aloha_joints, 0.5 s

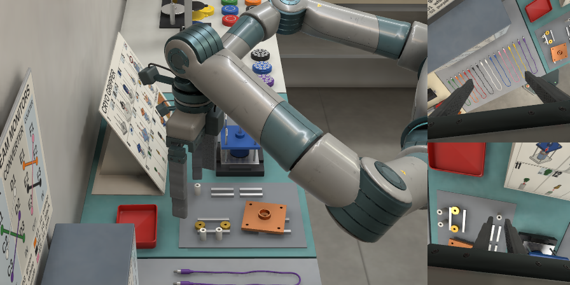R joints 102 0 -109 76 -73 75 50, 627 97 864, 0 0 -100, 38 -93 0, 29. L joints 162 64 -134 87 -65 116 -163, 452 560 1212, 0 0 -100, 0 -100 0, 128. Torso joints 609. Base. Camera 105 1450 1979, 27 -77 -58, -94 -34 1
[2.835, 1.124, -2.334, 1.516, -1.126, 2.019, -2.845, 1.00, 1.777, -0.001, -1.895, 1.325, -1.282, 1.309, 0.866, 0.22, 0.609, 0.000, 0.000, 0.000]

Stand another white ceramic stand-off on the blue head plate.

[2.835, 1.124, -2.334, 1.517, -1.126, 2.019, -2.845, 1.00, 1.749, -0.002, -1.913, 1.329, -1.309, 1.280, 0.874, 0.22, 0.609, 0.000, 0.000, 0.000]
